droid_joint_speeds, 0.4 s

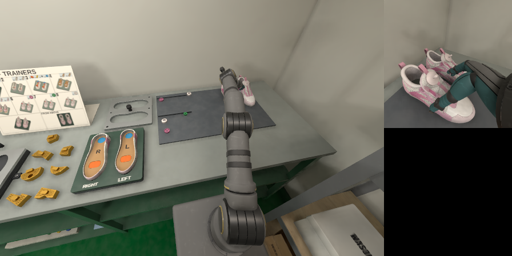R joints 14 56 -5 42 -33 46 103, 703 -256 908, 57 0 -82, -1 -100 0, 81, tips 13 -9 104, 18 84 106, 3 88 105. Torso joints 420. Base. Head -12 48. Camera 17 142 1390, 65 -14 -74, -21 -98 0

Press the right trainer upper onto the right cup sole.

[0.00, 0.27, -0.02, -0.24, 0.01, -0.01, 0.03, 0.00, 0.000, 0.000, 0.000, 0.000, 0.000, 0.000, 0.000, 0.000, 0.000, 0.000, 0.000, 0.000, 0.000, 0.00, 0.00]
